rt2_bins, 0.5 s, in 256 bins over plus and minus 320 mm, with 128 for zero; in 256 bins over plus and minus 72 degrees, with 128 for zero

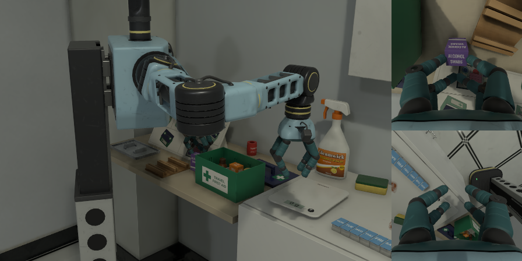R 375 -370 252, 0 0 -100, -99 17 0, 29, tips 19 -23 131, 19 23 131, -19 23 131, -19 -23 131. L 294 263 74, 11 11 -99, -69 72 0, 32, tips 19 23 129, 19 -25 131, -19 -5 125, -19 5 125. Base. Camera -83 -1276 669, 22 93 -31, 97 -23 0

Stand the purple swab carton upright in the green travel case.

0 128 128 128 128 128 128 188 128 128 128 128 128 128 128 128 128 128 128 128 140 123 155 124 134 114 215 128 130 130 128 125 131 128 125 130 128 131 130 128 128 128
